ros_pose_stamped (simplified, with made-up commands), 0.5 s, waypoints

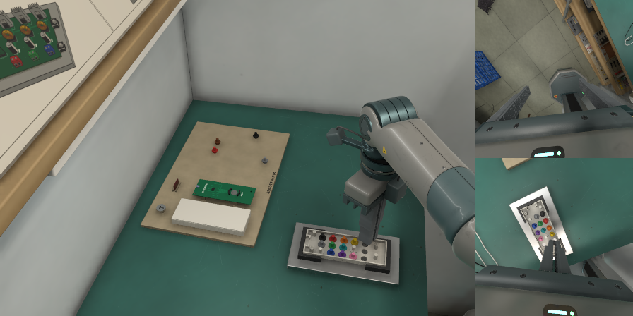R 317 -436 54, -1 0 -100, -100 9 1, 5. L 414 157 324, 0 0 -100, 0 -100 0, 128. Base. Camera 921 -188 785, -55 -52 -65, -65 76 -5
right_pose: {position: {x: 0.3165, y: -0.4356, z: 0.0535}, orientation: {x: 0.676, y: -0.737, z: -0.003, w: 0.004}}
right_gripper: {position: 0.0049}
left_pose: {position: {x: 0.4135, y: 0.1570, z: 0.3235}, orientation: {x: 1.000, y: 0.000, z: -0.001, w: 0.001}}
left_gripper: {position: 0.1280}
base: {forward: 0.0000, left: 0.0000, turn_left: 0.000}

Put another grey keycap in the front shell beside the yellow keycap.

right_pose: {position: {x: 0.3149, y: -0.4361, z: 0.0467}, orientation: {x: 0.676, y: -0.737, z: -0.003, w: 0.005}}
right_gripper: {position: 0.0001}
left_pose: {position: {x: 0.4136, y: 0.1570, z: 0.3235}, orientation: {x: 1.000, y: 0.000, z: -0.001, w: 0.001}}
base: {forward: 0.0001, left: -0.0002, turn_left: 0.001}
